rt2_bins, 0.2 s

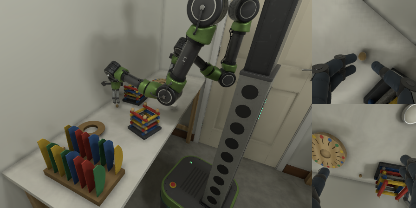R 411 -96 972, 30 0 -95, -45 88 -14, 125, tips 0 -72 145, 12 71 146, -12 70 146. L 580 239 832, 0 0 -100, 68 -73 0, 26, tips 0 22 145, 12 -21 147, -12 -21 147. Base. Camera -204 877 1381, 52 -70 -50, -78 -62 5

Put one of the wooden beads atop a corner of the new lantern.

0 128 128 128 128 128 128 2 128 128 128 128 128 128 128 128 128 128 129 120 128 128 128 203 128 128 128 128 128 128 128 128 128 128 128 128
